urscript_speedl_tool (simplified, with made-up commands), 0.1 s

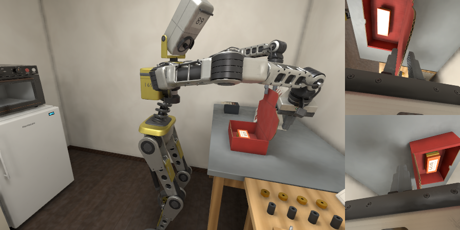R 458 247 609, 10 93 36, -96 0 26, 0. L 483 147 804, -5 98 -17, 96 0 -26, 22. Base. Camera 418, 1 32 95, 100 -2 0

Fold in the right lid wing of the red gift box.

right: speedl(in_tool([0.000, 0.000, 0.000, 0.00, 0.00, 0.00]), a=5)
right: rq_move(255)
left: speedl(in_tool([0.000, 0.000, 0.000, 0.00, 0.00, 0.00]), a=5)
left: rq_move(255)
set_base([0.000, 0.000, 0.00])
